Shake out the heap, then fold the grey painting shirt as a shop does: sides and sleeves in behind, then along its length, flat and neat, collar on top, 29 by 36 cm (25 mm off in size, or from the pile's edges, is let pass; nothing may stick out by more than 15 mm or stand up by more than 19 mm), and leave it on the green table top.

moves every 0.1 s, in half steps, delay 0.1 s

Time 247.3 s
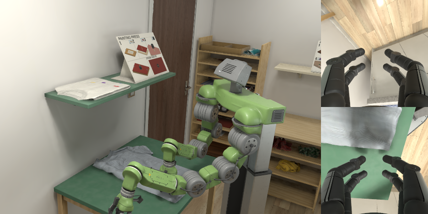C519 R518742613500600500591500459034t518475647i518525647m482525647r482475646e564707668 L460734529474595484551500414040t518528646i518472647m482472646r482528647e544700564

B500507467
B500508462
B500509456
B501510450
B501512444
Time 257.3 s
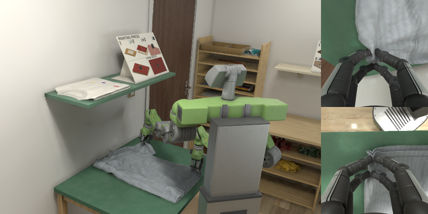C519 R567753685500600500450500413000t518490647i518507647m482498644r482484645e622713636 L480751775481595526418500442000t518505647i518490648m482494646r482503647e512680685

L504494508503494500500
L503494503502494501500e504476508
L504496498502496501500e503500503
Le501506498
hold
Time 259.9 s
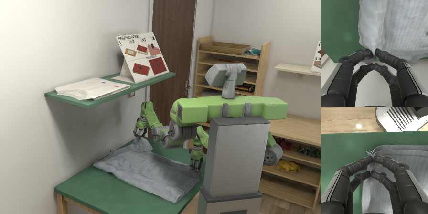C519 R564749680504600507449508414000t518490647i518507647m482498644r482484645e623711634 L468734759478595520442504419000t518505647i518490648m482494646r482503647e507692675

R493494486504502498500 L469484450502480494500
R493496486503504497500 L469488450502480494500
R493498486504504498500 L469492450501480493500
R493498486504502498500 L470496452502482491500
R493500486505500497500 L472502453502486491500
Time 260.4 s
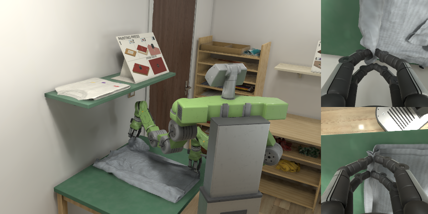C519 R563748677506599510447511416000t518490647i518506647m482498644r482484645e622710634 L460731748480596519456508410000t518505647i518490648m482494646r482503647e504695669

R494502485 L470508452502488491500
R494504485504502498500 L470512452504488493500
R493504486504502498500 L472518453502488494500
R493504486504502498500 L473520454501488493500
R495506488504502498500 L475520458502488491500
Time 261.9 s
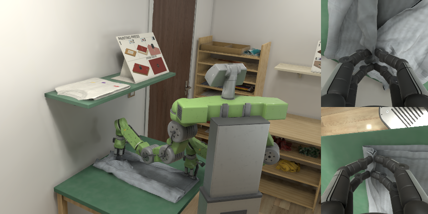C519 R558755670513597521446525419000t518490647i518506646m482498644r482484645e621714633 L441752717494597523486522403000t518505647i518490648m482494646r482503647e495710647

Re503486500 Le498488499
R501500498 L501498498
hold
hold
hold
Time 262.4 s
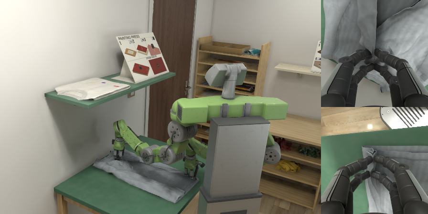C519 R558755670513597522446525419000t518490647i518506646m482498644r482484645e621712633 L440753716495597524487523403000t518505647i518490648m482494646r482503647e495709647

hold
R503498497 L501498496
R501498496 L502498491
R499500494 L503498487
R498502493 L501498483
R498502490 L501496480
R498500490 L499496479
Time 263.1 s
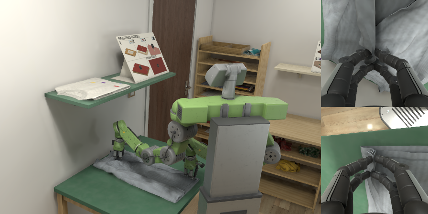C519 R557755669513597522446525420000t518490647i518506646m482498644r482484645e621713633 L440753714494597524488523403000t518505647i518490648m482494646r482503647e496710645

R498500490 L501498480
R498500490 L500498482
L500498484
R501502496 L502498488498500499500
hold
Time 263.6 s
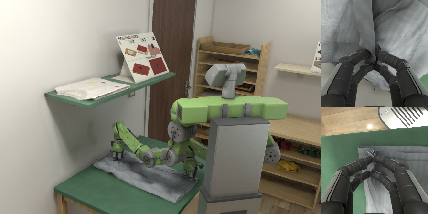C519 R556755667513597522446525420000t518490647i518506646m482498644r482484645e620713633 L440753709494597524487523403000t518505647i518490648m482494646r482503647e497712642

hold
R501498498
hold
Rt501532480i500459468m500466472r500538477 Li500545466r500458465
Rt501520488i500472480m500479484r500527486 Lt500480486i500533478m500529479r500470478
R503498500497500503500t500496497i500501496m500509499r500504498 L501498498t500504497i500506494m500502495r500499495
R503498500495500503500t500479500i500524500m500532503r500485502 L501498496t500521500i500485499m500480500r500522500
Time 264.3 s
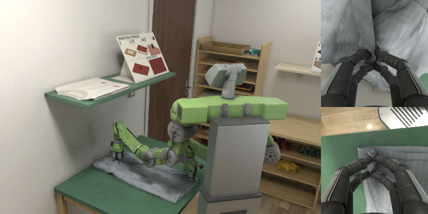C519 R556755667513597522446525419001t518490646i518507646m482499644r482484645e620713633 L440753709495597523488522403000t518506646i518491647m482494646r482504647e497711642

R501498498495500503500t500476501i500528501m500535503r500481502 Lt500523501i500480500m500478501r500524501
R501498498495498503500i500525502r500481502 L502496494t500519501i500478501
R501498498495498503500t500493500i500511500m500512500r500492500 L501496493t500507500i500490501
R503498497495498503500t500499500i500503500m500503500r500498500 L501496493t501500500i500498500
L501496493t500498500
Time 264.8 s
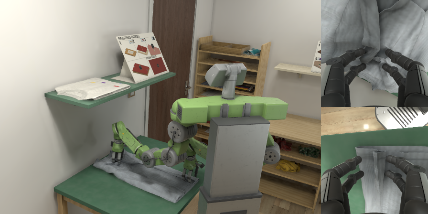C519 R556755666510598517446520418051t518466646i518533646m482533646r482467646e621713633 L440753708495597523488522403043t518530646i518471646m482473646r482527647e497712642

R501498498496500502500m500499500 L499496492
R501498498495500503500 L499496492
R501496498495498503500 L501496493
R503498497495498503500 L501494493
R501498498495498503500 L499490492
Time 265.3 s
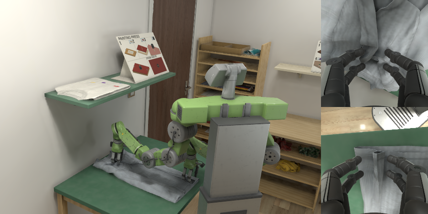C519 R556755666507599512447514416051t518466646i518533646m482533646r482467646e621713633 L439752706495597523488522403040t518528646i518472646m482472646r482528647e497712641

R501498498495500503500 L499484492
R501498498495500503500 L501480490
L502476491
R503498500499498502500 L505472494498504506500
R503498500 L508470496492508509500
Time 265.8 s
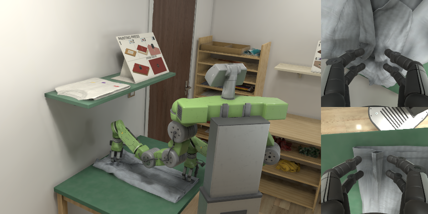C519 R555755666505600508447509416051t518466646i518533646m482533646r482467646e622713633 L439748704495597523487522403040t518528646i518472646m482472646r482528647e497711640

R503500500499500502500 L512468495490512512500
L515466494490512512500
L518464494490510512500
R503498497 L518464494490510512500
L518470494490510509500
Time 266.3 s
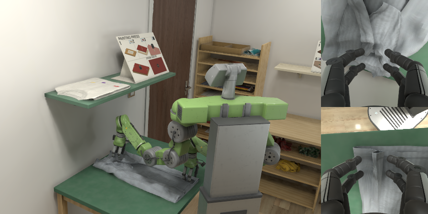C519 R556755666504600507447508415051t518466646i518533646m482533646r482467646e622714633 L441740703487598516477513404040t518528646i518472646m482472646r482528647e499709642

L515472494490510509500
L514478496490512512500
L511486496491510511500
L507492498495506506500
hold
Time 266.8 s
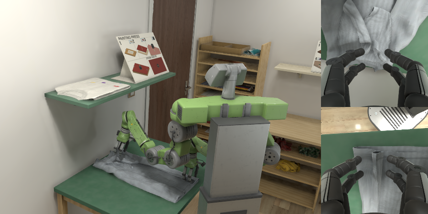C519 R556755666504600507447508415051t518466646i518533646m482533646r482467646e622713633 L444734702478597509467501406040t518528646i518472646m482472646r482528647e503708644

hold
R501500498496500502500
R501502498491500505500
R501502498488500508500
R503504497488500508500
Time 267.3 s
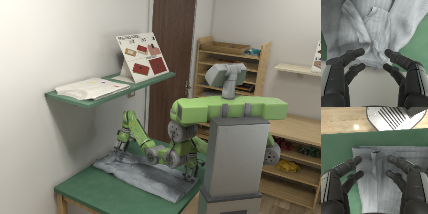C519 R555755665502600503447503415051t518466646i518533646m482533646r482467646e622714633 L444734702477597509466500406040t518528646i518472646m482472646r482528647e503708644

R503504497488500508500
R501504496489500507500
R499502492492500504500
R499500489496500502500
R497500485
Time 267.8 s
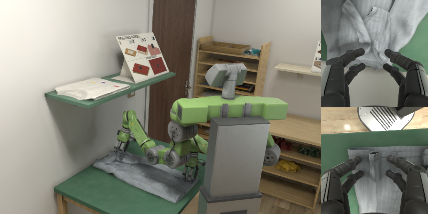C519 R555756664497600494447493415051t518466646i518533646m482533646r482467646e623715633 L444734702477597509466500406040t518528646i518472646m482472646r482528647e503708644

R494500482499500502500
R492500478
R491500474
R489500473499500502500
R488500474
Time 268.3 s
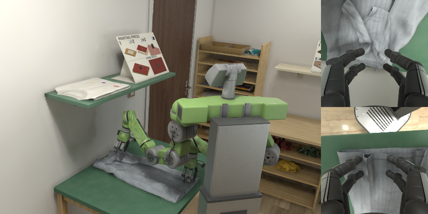C519 R553756659496600493447492415051t518466646i518533646m482533646r482467646e622716633 L444734702477597509466500406040t518528646i518472646m482472646r482528647e503708644

R489500475
R489500475499500502500
R491500480
R490498484497500500500
R492498488
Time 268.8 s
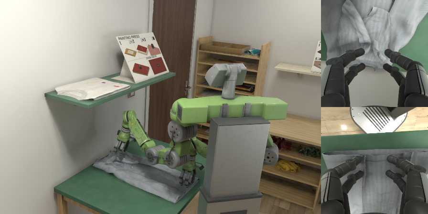C519 R550757653495600492447491415051t518466646i518533646m482533646r482467646e622717633 L444734702477597509466500406040t518528646i518472646m482472646r482528647e503708644

R494498492499500502500
R494494498502500501500
R493484502503500500500
R492472504504500498500
R492466504504500498500
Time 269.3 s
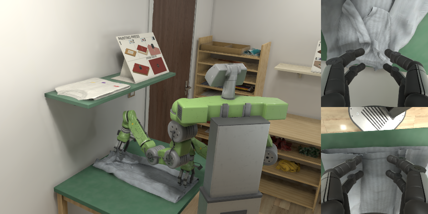C519 R547755652495600492447491415051t518466646i518533646m482533646r482467646e619717633 L444734702477597509466500406040t518528646i518472646m482472646r482528647e503708644

R492462504504500498500
R493464505504500498500
R495470503504500498500
R497480500504500498500
R500488500
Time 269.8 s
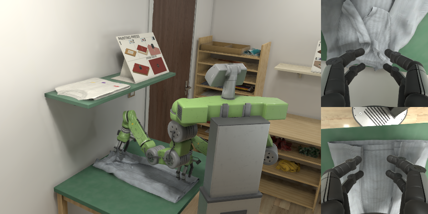C519 R544746654497600496447495415051t518466646i518533646m482533646r482467646e615710634 L444734702477597509466500406040t518528646i518472646m482472646r482528647e503708644

R503496500501500498500
hold
hold
L503500505494498498500t500503500i500497500m500497500r500503500
L504504511488496495500t500509500i500492500m500492500r500508500
